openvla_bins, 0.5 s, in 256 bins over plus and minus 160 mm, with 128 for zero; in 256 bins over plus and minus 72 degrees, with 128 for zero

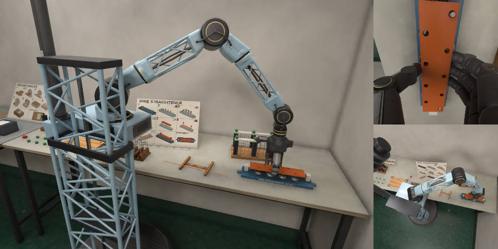R 430 211 1115, 0 93 37, 28 -35 89, 52, tips 0 -39 176, 30 36 178, 0 36 178, -30 36 178. Base. Camera 653, 2 -93 -36

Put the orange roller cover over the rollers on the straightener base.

129 133 130 128 128 128 63 128 128 128 128 128 128 128 128 128 128 128 128 128 128 128
